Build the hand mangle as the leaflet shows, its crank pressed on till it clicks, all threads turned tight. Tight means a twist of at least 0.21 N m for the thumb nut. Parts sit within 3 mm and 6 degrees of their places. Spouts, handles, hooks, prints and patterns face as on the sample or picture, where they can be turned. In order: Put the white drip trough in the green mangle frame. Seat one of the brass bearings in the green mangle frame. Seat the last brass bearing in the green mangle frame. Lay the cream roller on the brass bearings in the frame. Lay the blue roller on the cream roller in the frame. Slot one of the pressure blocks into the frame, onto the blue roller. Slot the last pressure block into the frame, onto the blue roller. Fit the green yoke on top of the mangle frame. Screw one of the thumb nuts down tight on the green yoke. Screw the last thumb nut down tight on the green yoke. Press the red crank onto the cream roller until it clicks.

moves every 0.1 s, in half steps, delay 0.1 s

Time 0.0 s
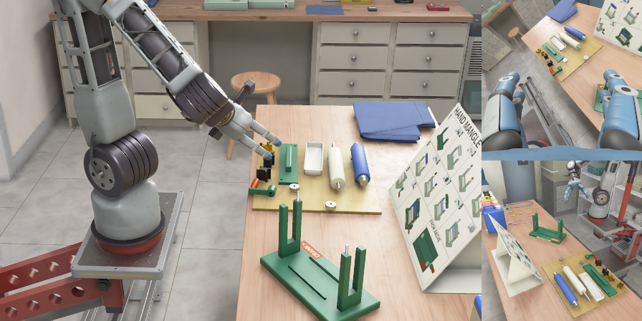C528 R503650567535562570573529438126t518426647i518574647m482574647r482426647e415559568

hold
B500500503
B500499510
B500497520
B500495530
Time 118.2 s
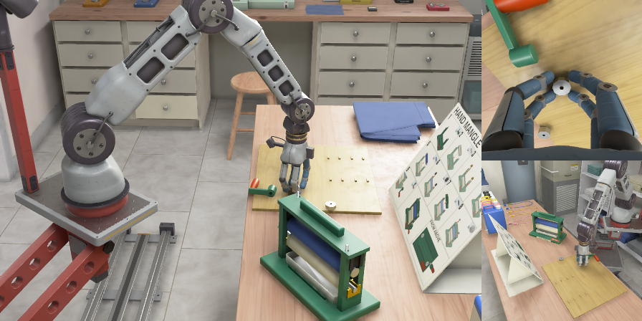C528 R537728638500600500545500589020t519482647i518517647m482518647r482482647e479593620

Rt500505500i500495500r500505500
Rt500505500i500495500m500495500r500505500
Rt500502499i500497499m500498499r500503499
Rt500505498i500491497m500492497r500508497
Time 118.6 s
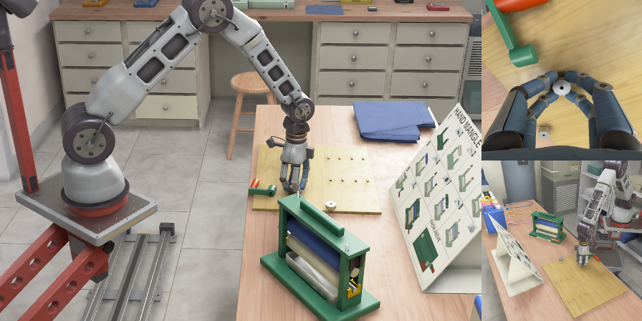C528 R537728638500600500545500589008t519488646i518512647m482512646r482488647e479593620

Rt500502500i500499500m500498500r500502500
Rt500504499i500495498m500495498r500505498
Rt500507497i500490496m500490496r500511496
Rt500510495i500484493m500484493r500516493
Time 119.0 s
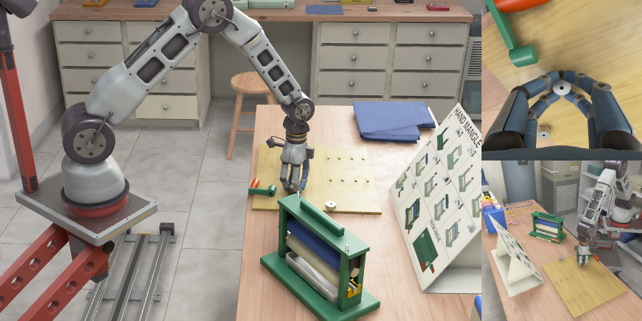C528 R537728638500600500545500589000t519492645i518507645m482509645r482492645e479593620

hold
Rt500508497
hold
hold
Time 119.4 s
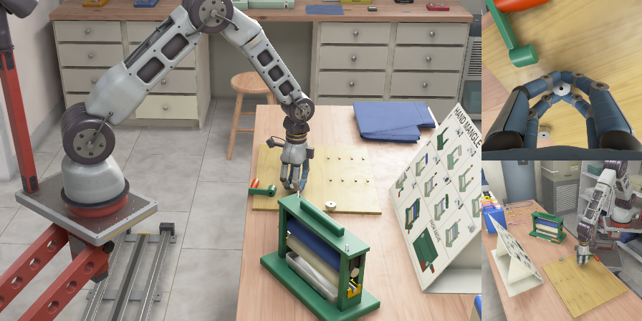C528 R537728638500600500545500589000t519493645i518506645m482506644r482493645e479593620

R500486500t499506497i500490495m500491496r500511495
R499470496500498500500t499504499i500492497m500493498r500509497
R498452477500490500500t499503499i500495498m500495499r500506498
R500442459500480500500t500502499i500496498m500496499r500505498
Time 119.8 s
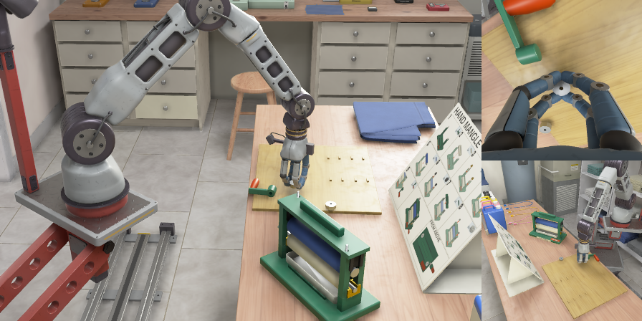C528 R537723636501600500542500591000t519493645i518506645m482507645r482493646e476589618

R498440445500472500500t500501500i500498499m500497499r500503499
R498448439500466500500t499500500i500499499m500499499r500502499
R499454438500462500500i500499500m500499500r500501500
R499458441500462500500t499499500i500501500m500501500
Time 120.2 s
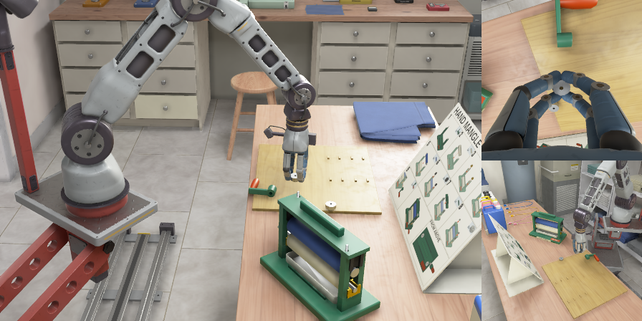C528 R537710621501600500515500599000t519493645i518507645m482507645r482492646e470581609

R498460442499462501500r500500499
R498462442499462501500r500500499
R499464443499462501500t500499501i500501501r500499500
R498466445500464500500r500500501
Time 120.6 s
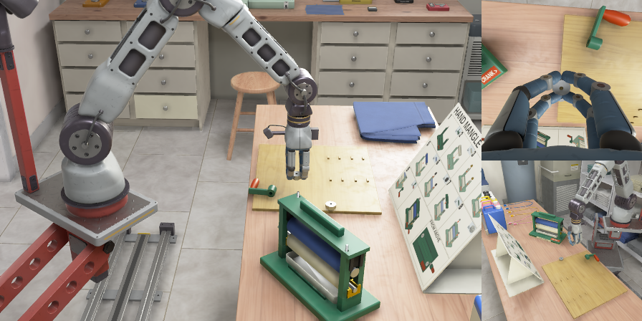C528 R536702610500600500490500600000t519492646i518508645m482507645r482492645e465577603

R499466446500464500500t500501500i500498500m500498500r500503500
R499466446500462500500i500498499m500499500r500502499
R499466446500462500500t499500499i500499499r500501499
R498466445499462499500t499500500m500501500
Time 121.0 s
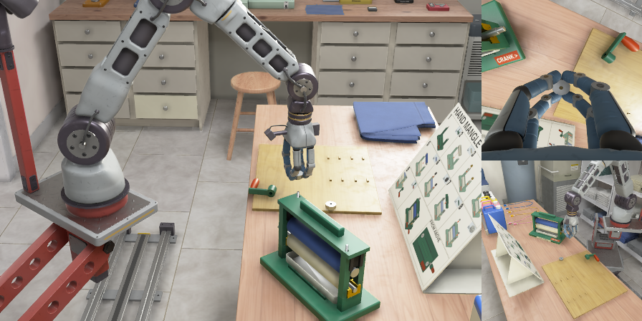C528 R535695598501600500463500593000t519492646i518508646m482507646r482492646e460574597

R499466446497462500500t499499500i500501500r500499500
R498464445499462501500
R499464443500464500500
R498464442500464500500
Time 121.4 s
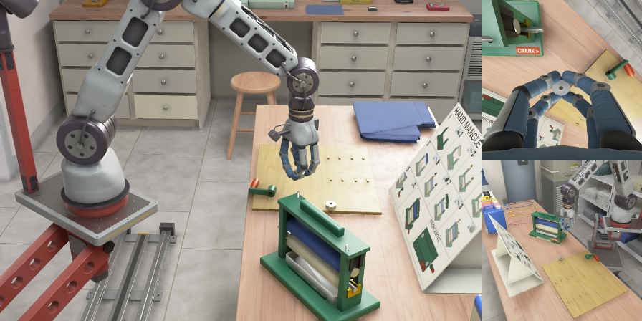C528 R535686584501600500436501577001t519491646i518508646m482508645r482492646e456571592

R499464441500462500500t500501500i500499500m500499500r500501500
R498462436500462500500i500497499m500498499r500503499
R498462433499464499500t500502499
R499466435499466499500t499501500m500499500
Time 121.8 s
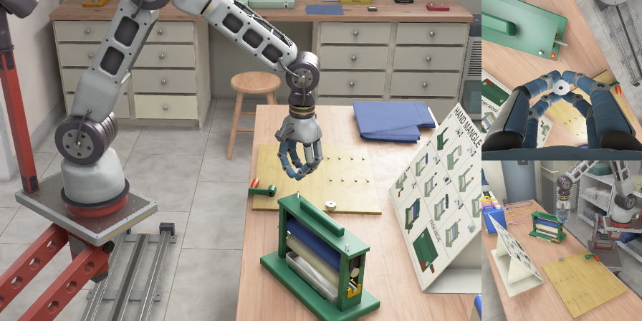C528 R534678570502600500417502556000t519492646i518508646m482507645r482492646e452569587

R499480449499474501500t499500500i500499500r500501500
R500496467499484501500m500500501
R500502486500492500500i500500501m500501500r500500501
R500500494
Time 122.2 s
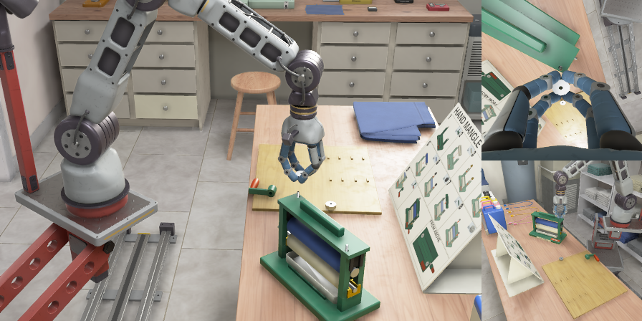C528 R534677564501600500412501547001t519491646i518508646m482508646r482492646e452569584

Rm500501500
Ri500500499r500500499
Rt500499500
hold
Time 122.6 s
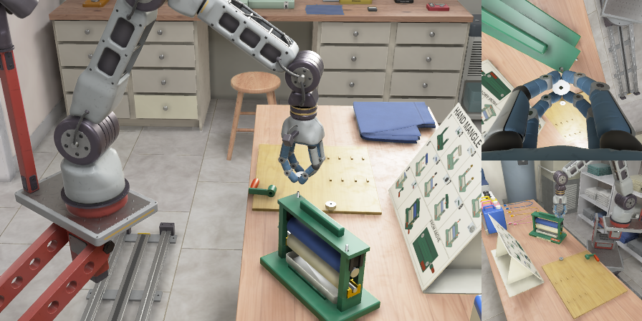C528 R534677564502600500412501547001t519491646i518508646m482508646r482492646e452569584

Rr500499500
Ri500501500
R499502499t499501500i500499500m500499500r500501500
R495506494500498500500i500498499m500498499r500503499
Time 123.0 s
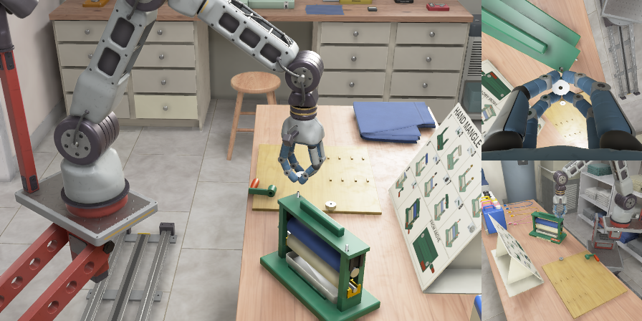C528 R534677564501600500412501547002t519491646i518509646m482508646r482491646e452569584

R492512488t499502499i500497499m500497499r500504499
R492518486i500498499m500498499r500502499
R493520487499498501500t500501500i500499500m500499500
R496518493r500501500
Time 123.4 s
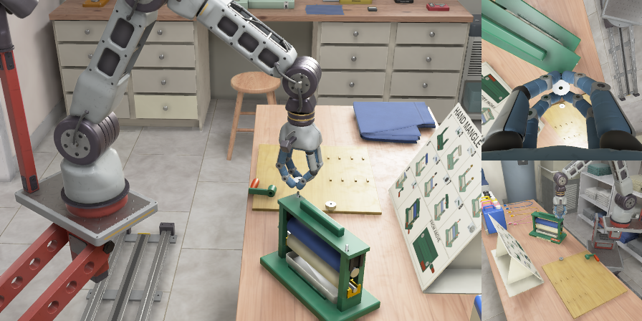C528 R532680561501600499411501545001t519491646i518508646m482508646r482492646e452570583

R497516497m500501500r500500501
R499516499t499500500i500499500
R500514500i500500499
R500514500i500501500r500500499
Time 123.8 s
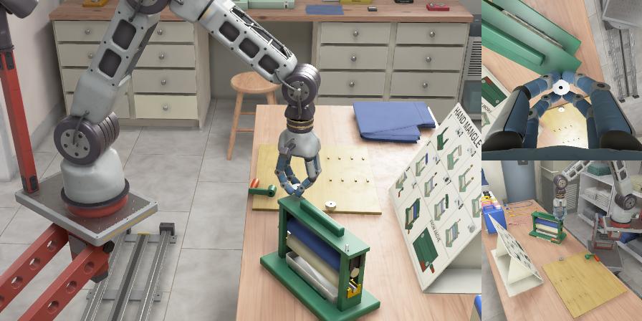C528 R532684561501600499411501545002t519491646i518509646m482509646r482492647e454571583

R500512500
hold
Rt500499500
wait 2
R500504500t499501500i500497500m500498500r500502500
Rt499503499i500495498m500495498r500504498
Rt499504499i500494498r500505498
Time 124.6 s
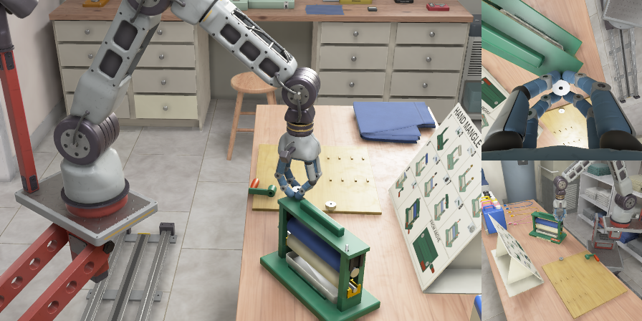C528 R532685561501600499411501545000t519492646i518508646m482508645r482493645e454571582

Rt500502499i500496498m500497499r500503499
R499502501500508500500t499500500i500498499m500499500r500501500
R499502501500546500500i500499500
R500502500501588499500m500500501r500500501
R500502500501606499500i500501500
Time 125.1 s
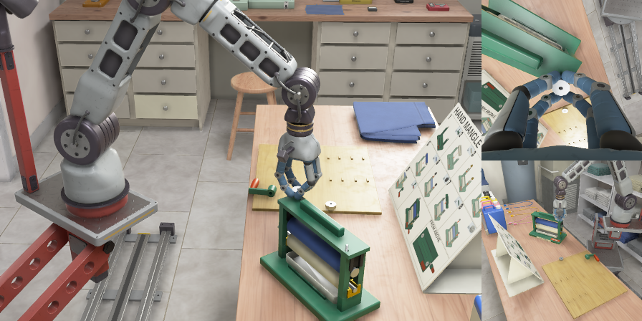C528 R532685561501600499424501565001t519491646i518508646m482508646r482492645e454571582

R499502501500610500500t500500501r500499500
R499504501500612500500m500500499r500499500
R499504501500612500500
R497502500501612499500m500501500
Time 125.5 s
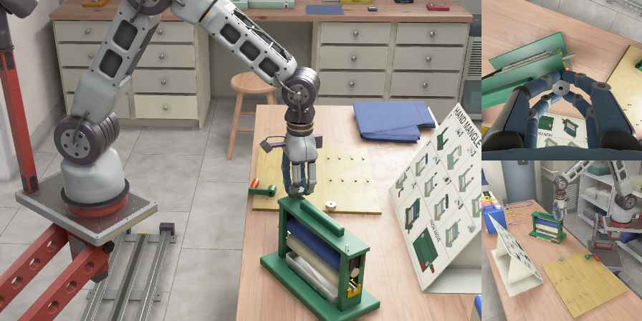C528 R532685561501600499506501600002t519491647i518509646m482508646r482492646e454571582

R497502500501612499500t500500499
R497502500503612500500
R497502500501610501500
R496502501501610501500
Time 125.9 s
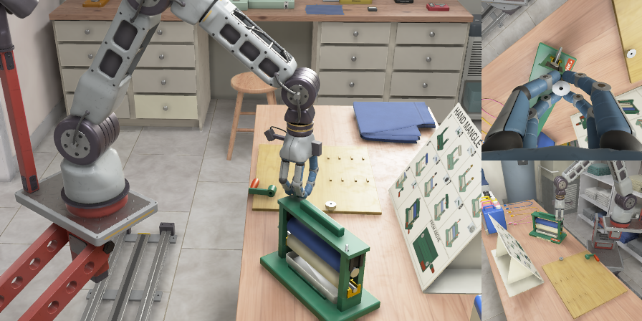C528 R532685561501600499577500563002t519491646i518509646m482509646r482493645e454571582

R497502503500612500500i500499500m500499499
R497502503501612499500t499502500i500497500m500497499r500501500
R499502501501612499500t499503499i500495498m500496498r500502499
R499502501500612500500m500495498r500503499
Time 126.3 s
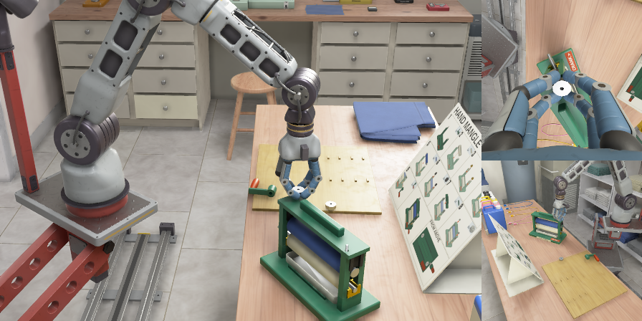C528 R532685561502600499600498496002t519491646i518509646m482509646r482493645e454571582

R500502503500610500500t500501500i500497499m500496499r500501500
R500502503501610499500i500498500m500498500
R499502501501612499500i500499500r500499501
R499502501501612499500t500499500m500499500
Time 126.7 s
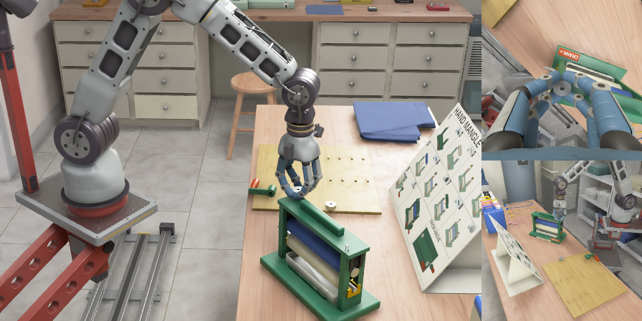C528 R532686561501600499556498417001t519492646i518509646m482509646r482493645e454571582

R499502501500612500500r500498501
R499502501500612500500i500499500
R499502501501610499500
R499502501501610499500m500499500
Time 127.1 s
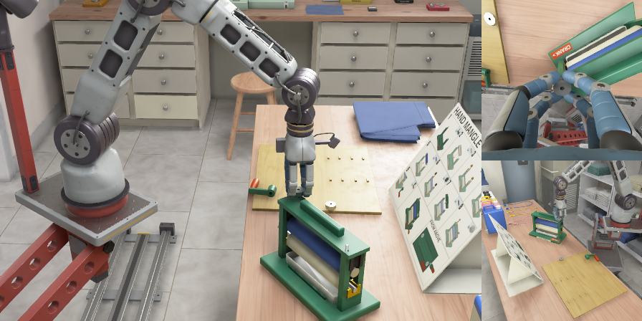C528 R532686561502600499477499403002t519491646i518509646m482509646r482493646e454571582

R499502501500612500500
R499502501500612500500
R499502501501610499500
R499502501501610499500r500499500
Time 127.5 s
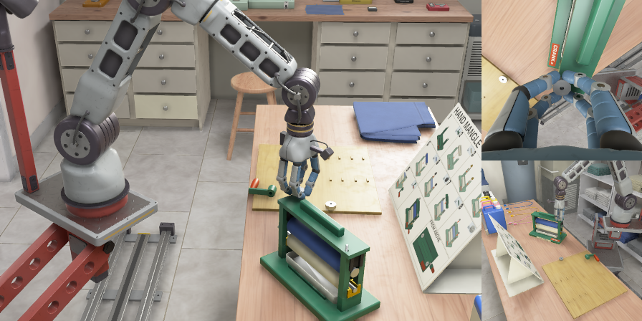C528 R532686561502600499413501451002t519491646i518509646m482509647r482492646e454571582

R499502501501604501500
R499502501501566501500i500501500
R499502501500524500500m500501500
Ri500501500
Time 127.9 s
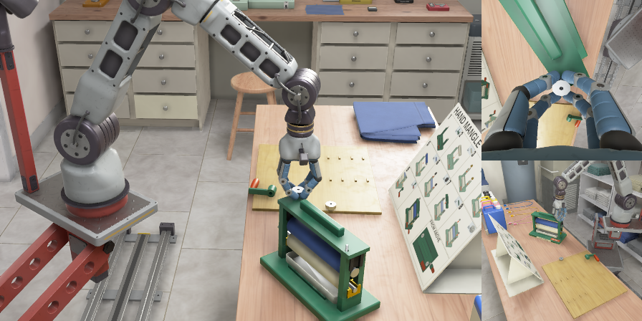C528 R532686561501600499400501499002t519490646i518508646m482508646r482491646e454571582

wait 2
Rt500498500i500503500m500502500r500497500
Rt500495500i500507500m500506500r500494500
Rt500492500i500509501m500508500r500491501
Ri500508501m500507500r500492501
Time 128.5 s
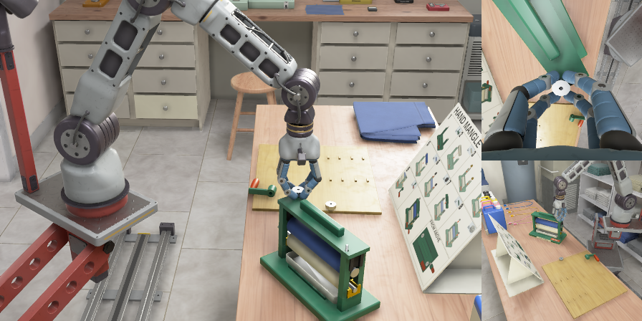C528 R532686561501600499400501499012t519486646i518514646m482514646r482486646e454571582

Rt500495500
Rt500499500i500502500r500498500
R501492499500502500500
R503486497501496501500
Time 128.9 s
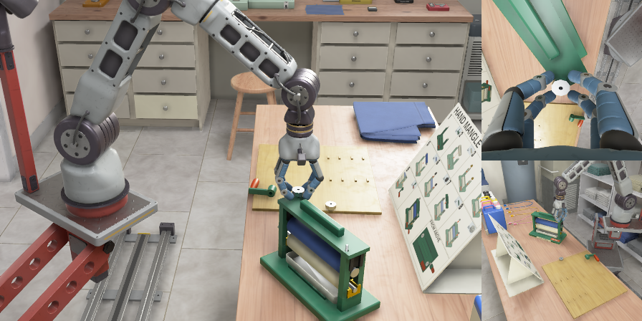C528 R532685561501600499400501499020t519482646i518518647m482518646r482482647e454571582

R501488499501456501500
R500496500500412500500
R500500500500394500500
R500500500500390500500
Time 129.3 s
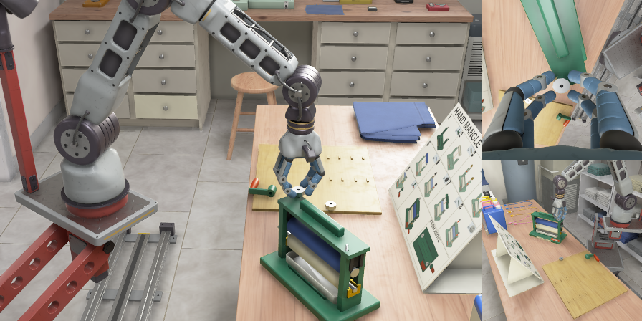C528 R532684561501600500409500458020t519482646i518518646m482518646r482482646e454571582

R500500500500390500500
R500500500500390500500
R500500500500390500500
R500500500500388500500
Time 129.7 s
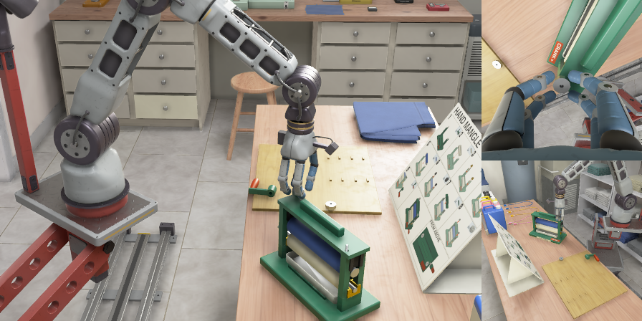C528 R532684561501600499480500402020t519482646i518518646m482518646r482482646e454571582

R500500500500388500500
R500500500500390500500
R500500500500390500500
R500500500500390500500
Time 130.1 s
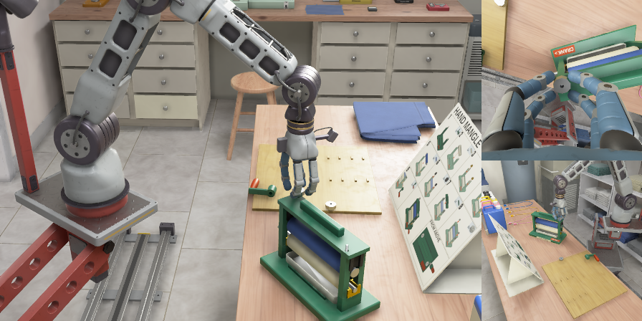C528 R532684561501600500550499413020t519482646i518518646m482518646r482482646e454571582

R500500500500390500500
R500500500500390500500
R500500500500390500500
R500500500500390500500
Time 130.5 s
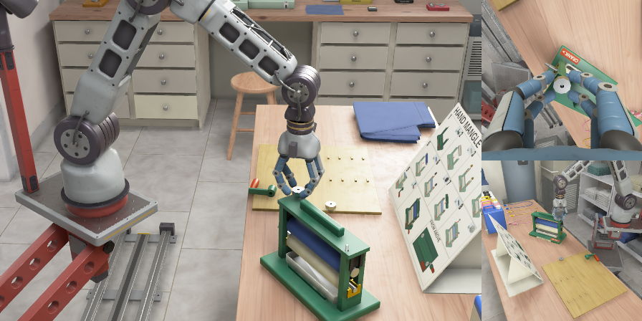C528 R532684561501600500598499478020t519482646i518518646m482518646r482482646e454571582

R500500500499388501500
R500500500499388501500
R500500500500390500500
R501500499500390500500
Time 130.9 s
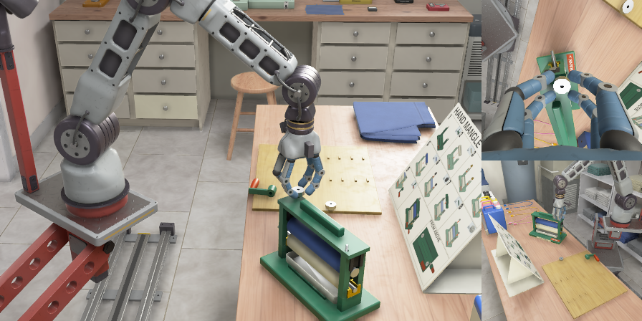C528 R532684561501600500582499558020t519482646i518518646m482518646r482482646e454571582

R500500500500390500500
R500500500500390500500
R500500500500390500500
R500500500500390500500
